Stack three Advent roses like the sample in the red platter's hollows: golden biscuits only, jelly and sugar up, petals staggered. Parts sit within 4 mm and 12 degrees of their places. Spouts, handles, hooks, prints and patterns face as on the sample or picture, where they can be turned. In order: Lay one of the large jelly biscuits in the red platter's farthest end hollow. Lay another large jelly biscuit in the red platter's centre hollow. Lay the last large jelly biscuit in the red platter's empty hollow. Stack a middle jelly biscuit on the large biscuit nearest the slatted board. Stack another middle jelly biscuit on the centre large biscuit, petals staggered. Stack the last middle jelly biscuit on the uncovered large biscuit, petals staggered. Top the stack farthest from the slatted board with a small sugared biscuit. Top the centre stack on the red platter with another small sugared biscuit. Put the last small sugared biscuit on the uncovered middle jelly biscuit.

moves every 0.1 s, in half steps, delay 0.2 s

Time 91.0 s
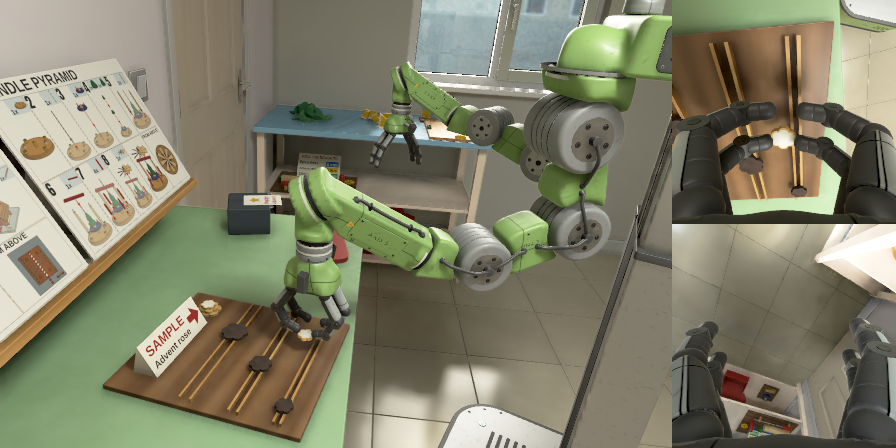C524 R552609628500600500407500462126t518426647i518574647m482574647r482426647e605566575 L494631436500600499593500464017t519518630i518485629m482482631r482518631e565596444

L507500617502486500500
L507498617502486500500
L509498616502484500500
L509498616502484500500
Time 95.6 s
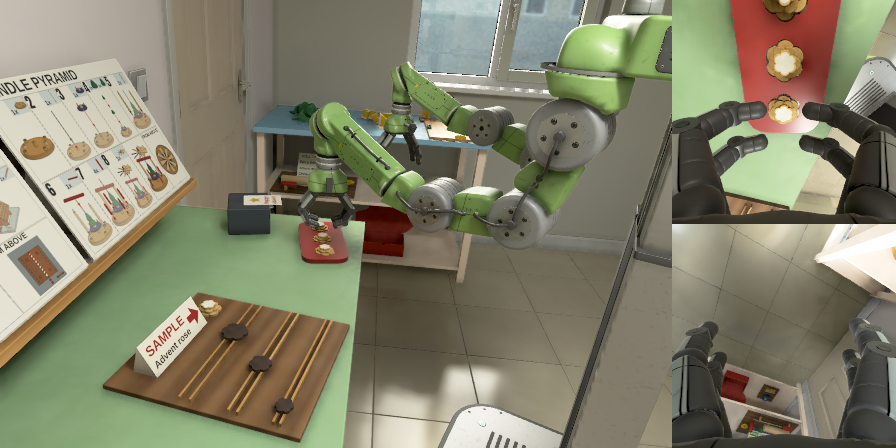C524 R552609628500600500407500462126t518426647i518574647m482574647r482426647e605566575 L499623529500600499600500510031t519523631i518477630m482476630r482524630e554588483

L510456490t500508501i500492500m500492500r500507500
L520442484t500512504i500487506m500487506r500513506
L526442477t500513510i500483513m500484513r500516513
L530446474t500516514i500487514m500487514r500514514
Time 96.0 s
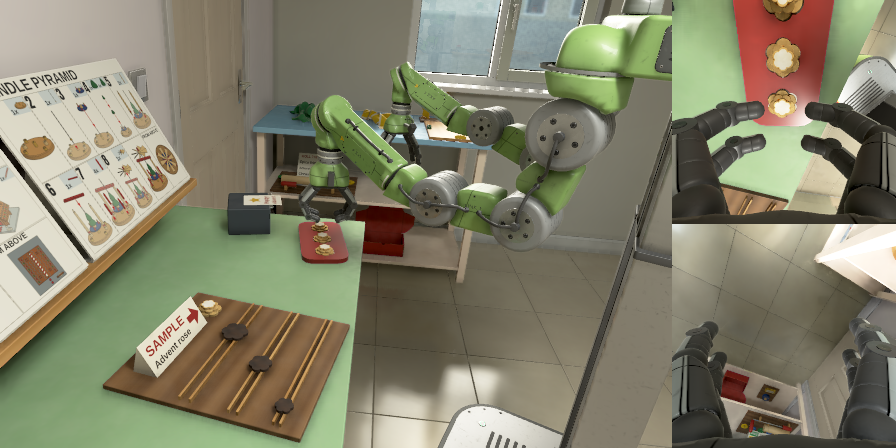C524 R552609628500600500407500462126t518426647i518574647m482574647r482426647e605566575 L500617528500600499600500510039t519528632i518473631m482473631r482527631e555584482

L530456472t500516511i500486510m500486510r500515510
L524468477t500511506i500490505m500490505
L520478484
L511488492
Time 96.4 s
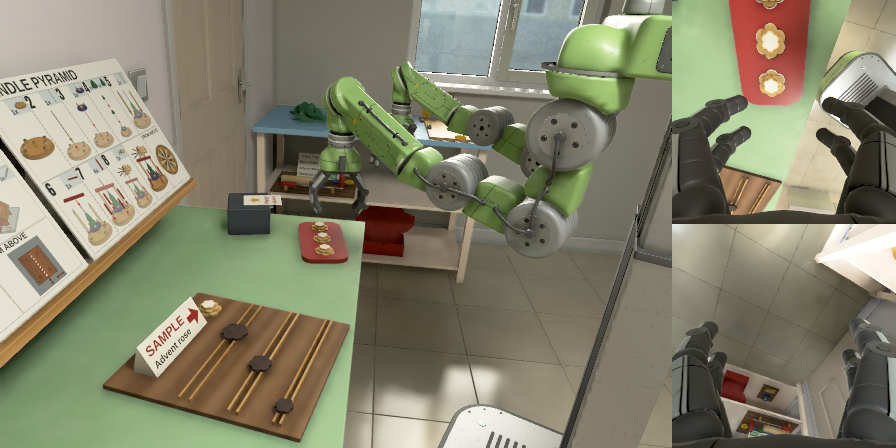C524 R553609628500600500407500462126t518426647i518574647m482574647r482426647e605566575 L506607523499600500600501510078t519547646i518454646m482454646r482547646e561574477

hold
hold
hold
L502498498
